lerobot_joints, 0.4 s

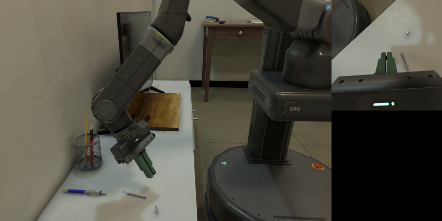R joints 64 79 58 16 67 50, 282 -476 67, 6 45 -89, 84 -51 -20, 3. Torso joints 266. Camera 823 -389 481, -92 -7 -39, -7 100 -1
{"j1.pos": 64.2, "j2.pos": 79.1, "j3.pos": 57.9, "j4.pos": 15.9, "j5.pos": 67.0, "j6.pos": 50.2, "grip.pos": 2, "t1.pos": 266.2}

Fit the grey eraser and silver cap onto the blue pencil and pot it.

{"j1.pos": 66.2, "j2.pos": 73.1, "j3.pos": 68.9, "j4.pos": 26.3, "j5.pos": 44.3, "j6.pos": 80.1, "grip.pos": 0, "t1.pos": 266.2}
